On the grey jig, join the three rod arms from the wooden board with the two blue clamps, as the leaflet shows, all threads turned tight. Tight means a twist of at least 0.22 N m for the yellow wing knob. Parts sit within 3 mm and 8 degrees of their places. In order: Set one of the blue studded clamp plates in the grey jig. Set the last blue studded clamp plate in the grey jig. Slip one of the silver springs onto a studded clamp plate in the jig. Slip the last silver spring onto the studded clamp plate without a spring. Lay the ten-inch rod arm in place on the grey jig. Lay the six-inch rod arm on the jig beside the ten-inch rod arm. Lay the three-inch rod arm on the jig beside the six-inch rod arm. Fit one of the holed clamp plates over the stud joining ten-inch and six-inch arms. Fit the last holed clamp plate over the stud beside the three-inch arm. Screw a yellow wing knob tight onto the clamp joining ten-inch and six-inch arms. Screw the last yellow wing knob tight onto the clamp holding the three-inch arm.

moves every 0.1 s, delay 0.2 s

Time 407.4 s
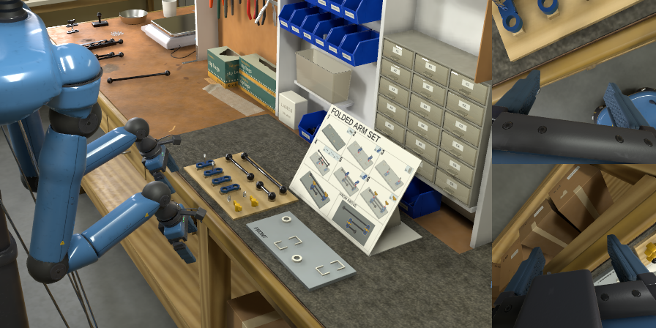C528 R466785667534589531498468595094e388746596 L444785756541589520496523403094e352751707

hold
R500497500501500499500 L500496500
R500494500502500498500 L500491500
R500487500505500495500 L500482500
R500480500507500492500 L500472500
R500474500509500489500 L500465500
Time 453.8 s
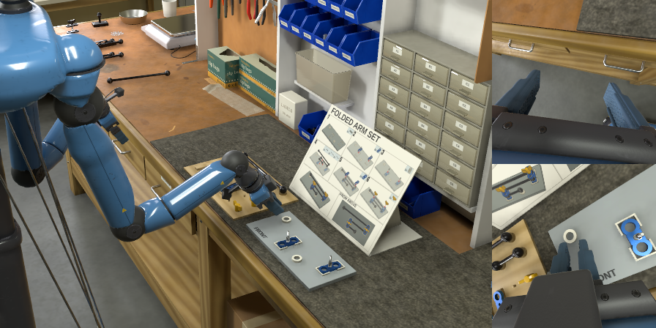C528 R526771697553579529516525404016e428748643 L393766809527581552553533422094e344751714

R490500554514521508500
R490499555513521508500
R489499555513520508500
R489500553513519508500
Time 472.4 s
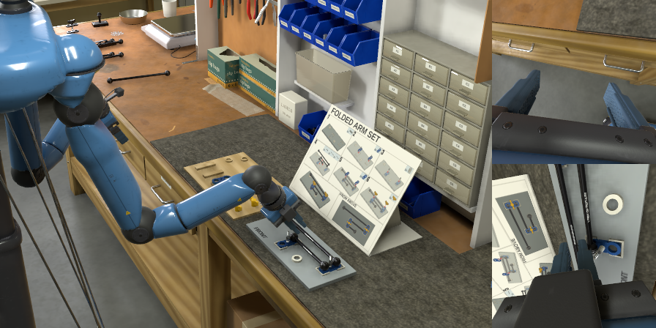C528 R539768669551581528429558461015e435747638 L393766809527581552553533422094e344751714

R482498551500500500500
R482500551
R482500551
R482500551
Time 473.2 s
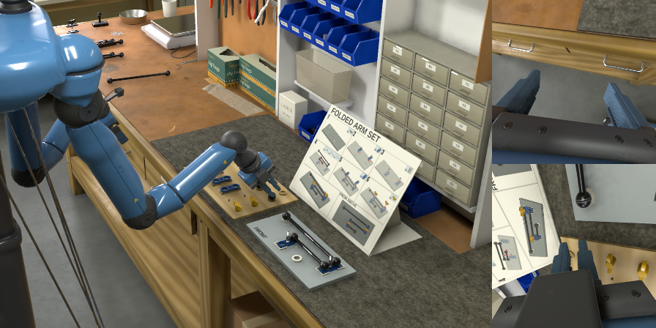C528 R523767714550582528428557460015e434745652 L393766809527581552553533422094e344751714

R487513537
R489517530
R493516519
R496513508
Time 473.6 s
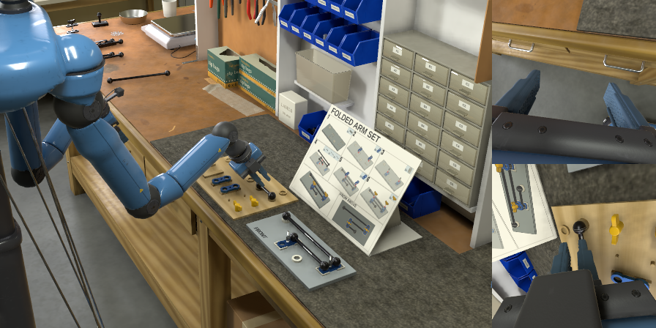C528 R516772735550582527428557460015e435742662 L393766809527581552553533422094e344751714

R499507502
hold
R500500499
hold
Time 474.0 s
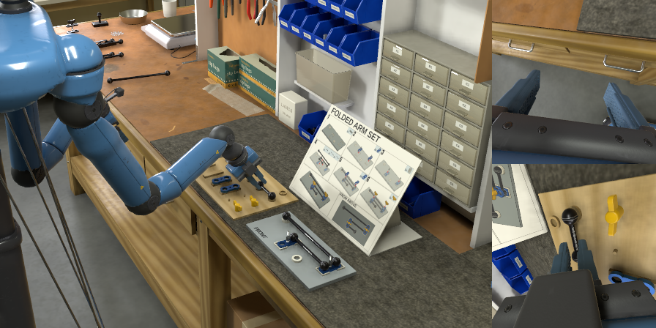C528 R515777739550582528428557460015e434742663 L393766809527581552553533422094e344751714

R500501500
R503504502
R505509503
R507512503
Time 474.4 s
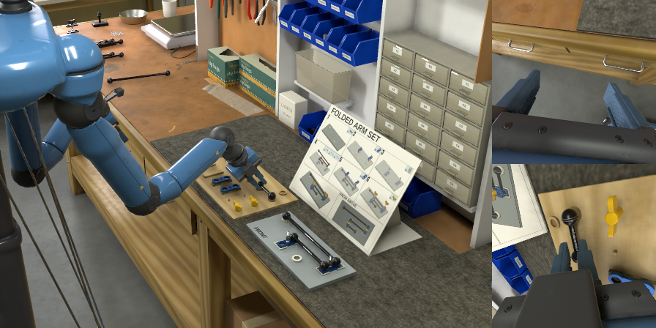C528 R515777738549582528428557460015e434742662 L393766809527581552553533422094e344751714

R509514504
R507512503
R504507502
R502503501
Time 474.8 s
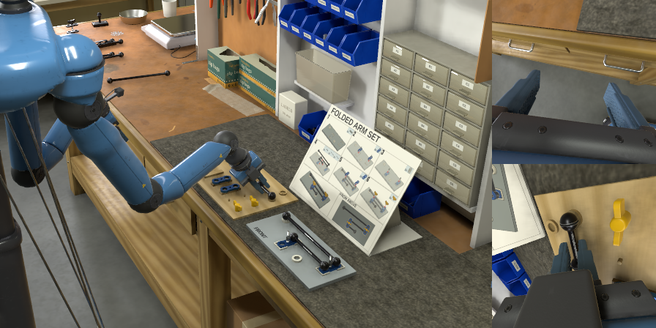C528 R518782740549582528428557460015e436741664 L393766809527581552553533422094e344751714

hold
hold
R499499500500499500485
hold
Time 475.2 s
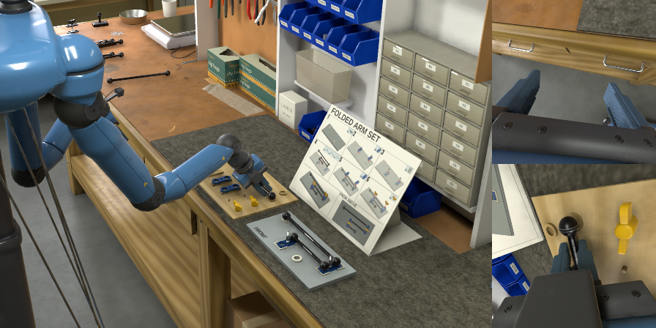C528 R519784741550582528428557460015e437740665 L393766809527581552553533422094e344751714

R500500500
hold
hold
hold
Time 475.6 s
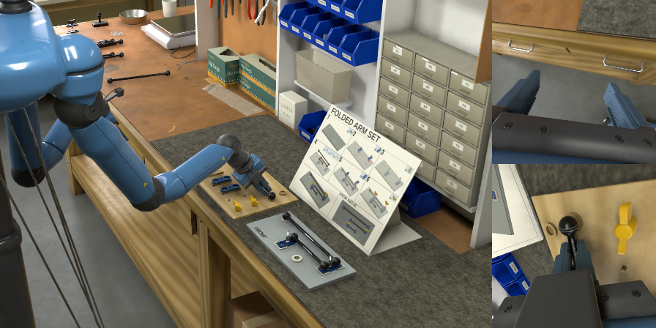C528 R519784741549582528428557460009e437740665 L393766809527581552553533422094e344751714

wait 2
R500494500
R500487499
R500477497
R501471492
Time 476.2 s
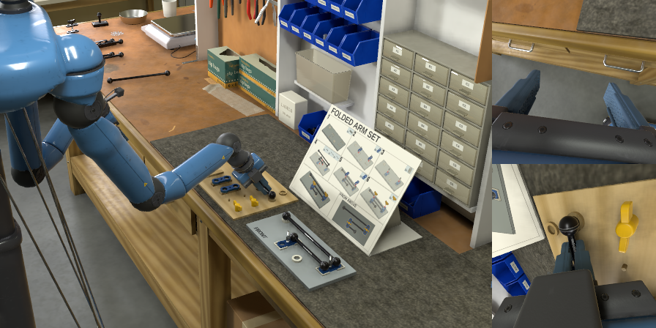C528 R519781741549582528428557459009e437740665 L393766809527581552553533422094e344751714

R504471479
R507475466
R508482457
R509489451
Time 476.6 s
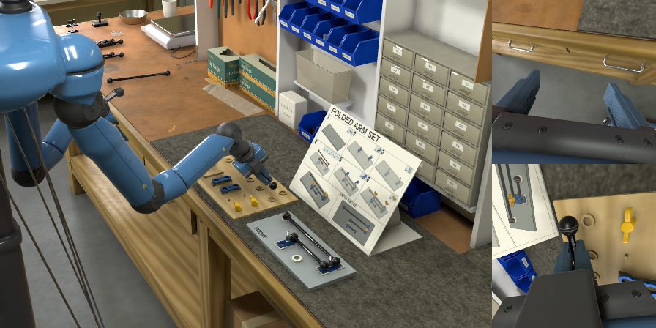C528 R521769732549582528428557460009e437742661 L393766809527581552553533422094e344751714

R510495449
R510497449
R509498450
R509500450
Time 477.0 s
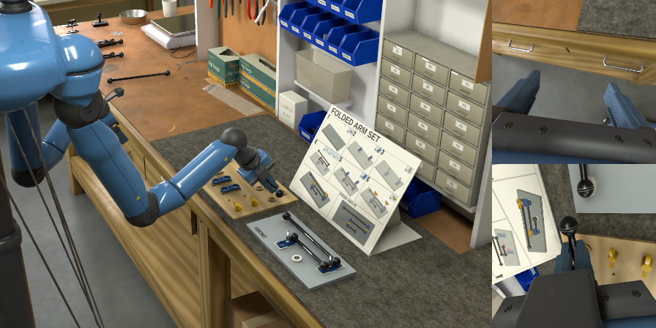C528 R525766710549582529428557460009e434745650 L393766809527581552553533422094e344751714

R509500450
R509500451
R509501453
R508502454
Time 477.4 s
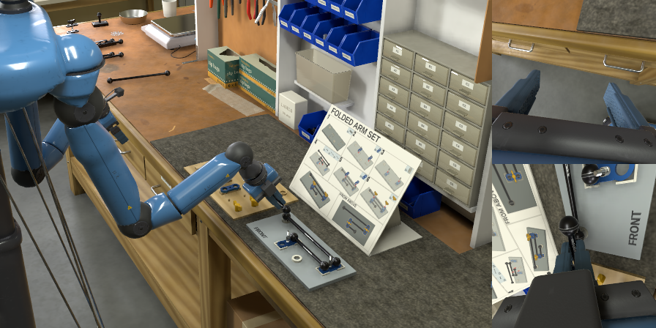C528 R528766691549582529428557460009e432747644 L393766809527581552553533422094e344751714

R508502457
R508503460
R506506465
R504508472
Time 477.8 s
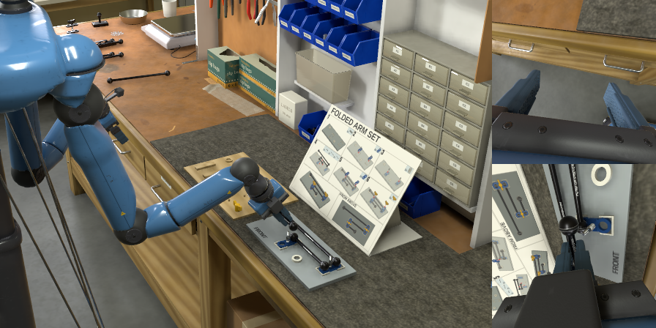C528 R532767671549582529428557460009e431748638 L393766809527581552553533422094e344751714

R503509484
R501508495
R500505500
hold
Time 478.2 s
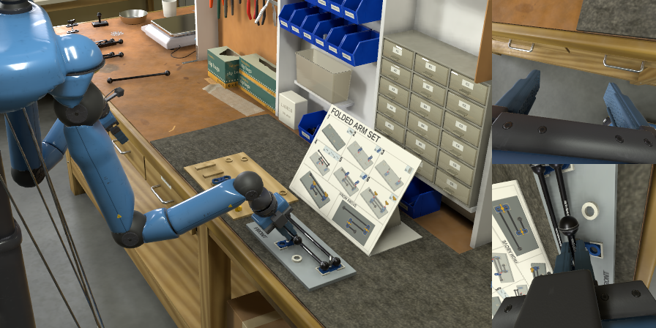C528 R534771661549582528428557459009e430748635 L393766809527581552553533422094e344751714

R500500500
hold
hold
R500505500
R499512500
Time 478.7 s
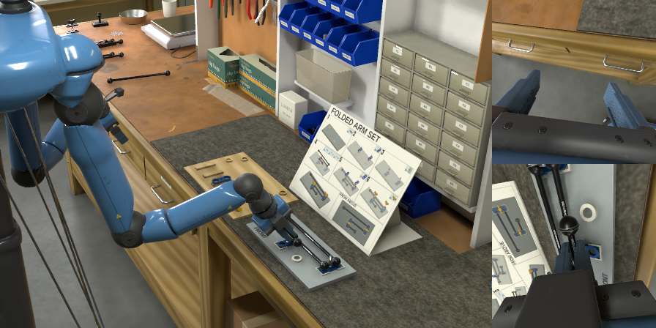C528 R534772661549582528428557459009e430749635 L393766809527581552553533422094e344751714

R499518500
R500520500
R500516500
R499510500
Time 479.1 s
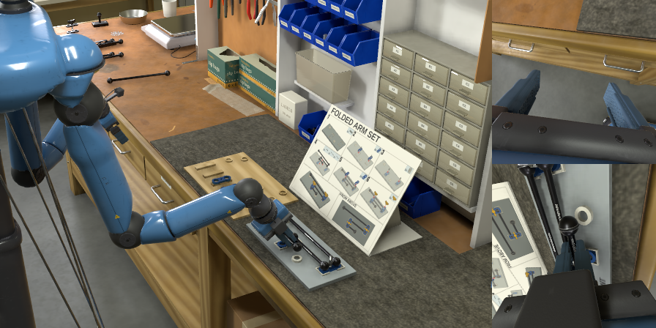C528 R534777661549582528428557459009e428749635 L393766809527581552553533422094e344751714

R499505500
hold
hold
hold
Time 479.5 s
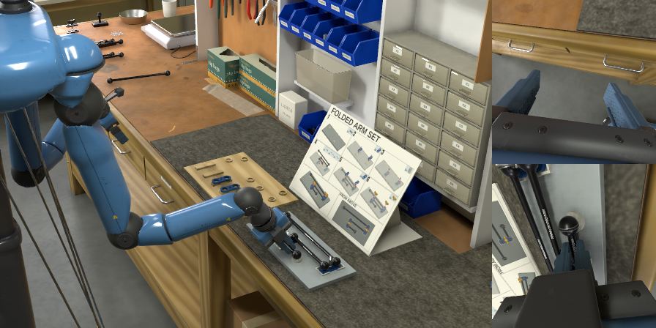C528 R534782661549582528428557460009e427749634 L393766809527581552553533422094e344751714

R500500500500500500510
R500500500500500500506
hold
hold
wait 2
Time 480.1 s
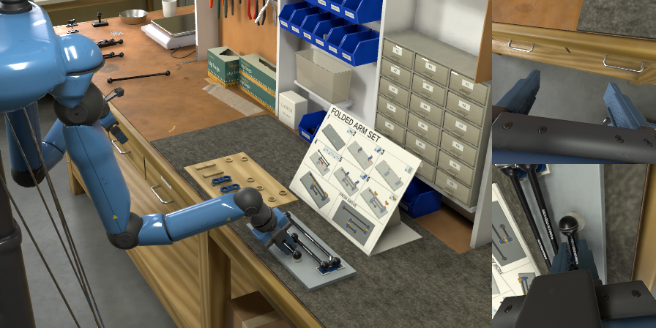C528 R534782661549582528428557460019e427749634 L393766809527581552553533422094e344751714

hold
hold
R497494498
R493488496500499500525
R492484498499499499500
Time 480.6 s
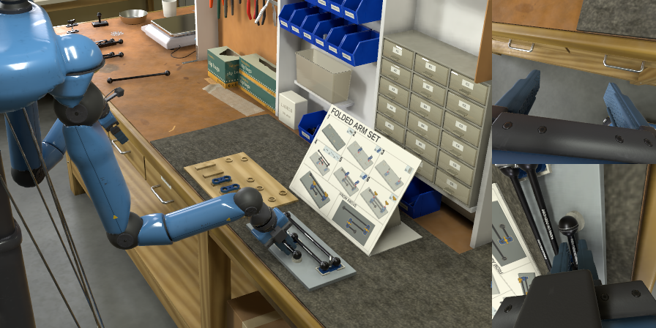C528 R533781661549582528428557459015e427749634 L393766809527581552553533422094e344751714

R493482504498498499500
R489484518496492497500
R484488531492486494500
R479493542489482492500
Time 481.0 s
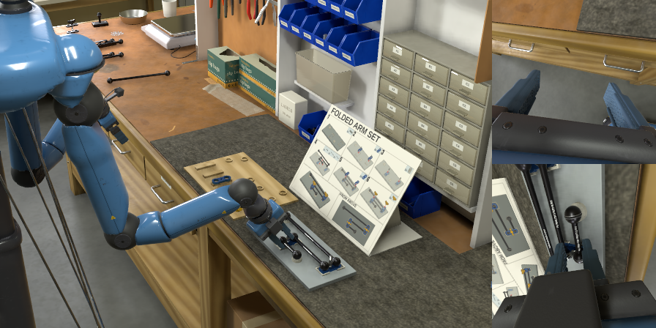C528 R529774663550582528433557453040e425750635 L393766809527581552553533422094e344751714

R476495548488479491500
R474497550487478491500
R475499550487479491500
R475499550488479491500
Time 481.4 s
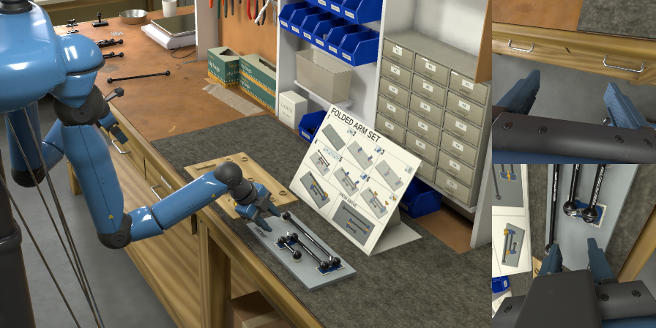C528 R521772680552581529454554429040e420750636 L393766809527581552553533422094e344751714

R475500550487478491500
R476500550487478491500
R475499550487479491500
R475499549487480491500
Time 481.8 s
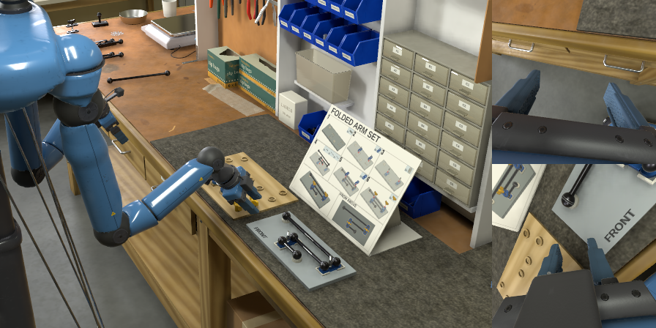C528 R510772703554579529488541410040e418750639 L393766809527581552553533422094e344751714

R476500548487480491500
R477501546488481492500
R478502544489481492500
R480503541489483492500
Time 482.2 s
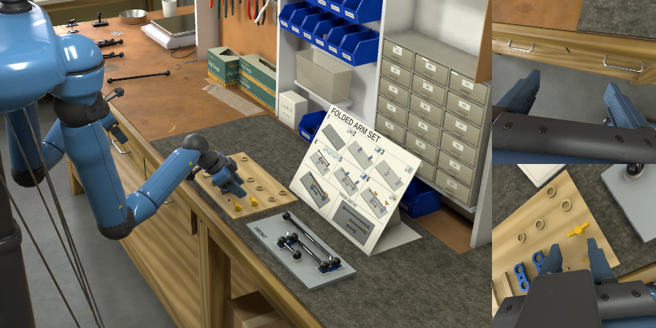C528 R497772727556577530525519405040e419749648 L393766809527581552553533422094e344751714

R482505536490485493500
R487507525493489495500
R493507514496494497500
R497505506
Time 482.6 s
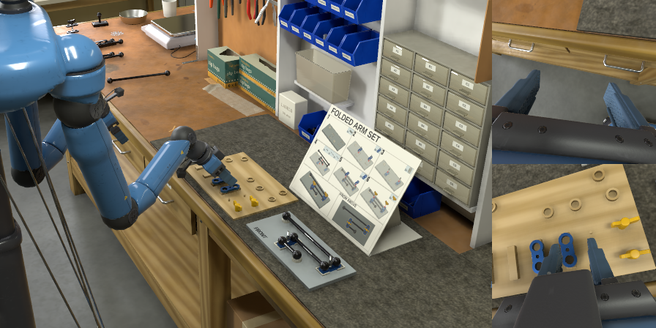C528 R490774742557576531547501412040e420747655 L393766809527581552553533422094e344751714

R499501501500499500500
hold
hold
R502505501
